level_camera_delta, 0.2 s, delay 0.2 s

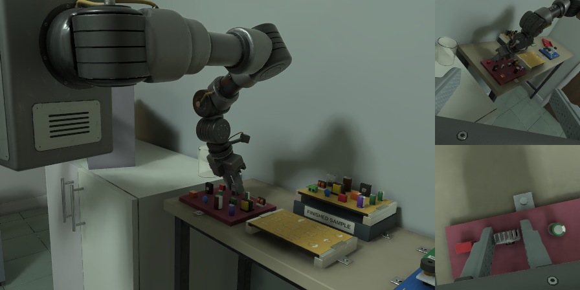R 66 351 1049, 35 89 30, 66 0 -75, 33. L -427 54 1134, 94 28 -17, -13 -17 -98, 110. Base. Camera 387, 1 21 98, 100 -3 0

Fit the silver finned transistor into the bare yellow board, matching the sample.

R499503500500500500500 L500500500 B500500500
